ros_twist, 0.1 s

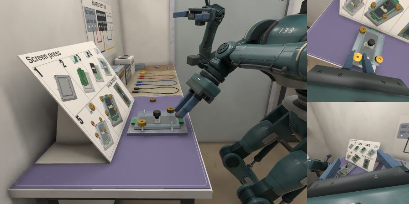R 438 -96 343, 76 65 -7, 65 -75 13, 110. L 492 240 69, 66 11 -75, 16 -99 0, 25. Base. Camera 543 748 304, 5 -93 -37, -100 -4 -4

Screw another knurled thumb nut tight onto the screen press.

right_twist: {linear: {x: 0.000, y: 0.000, z: 0.000}, angular: {x: 0.00, y: 0.00, z: 0.00}}
right_gripper: {position: 0.110}
left_twist: {linear: {x: -0.007, y: 0.009, z: 0.001}, angular: {x: 0.00, y: 0.00, z: 0.00}}
left_gripper: {position: 0.019}
cmd_vel: {linear: {x: 0.000, y: 0.000}, angular: {z: 0.00}}
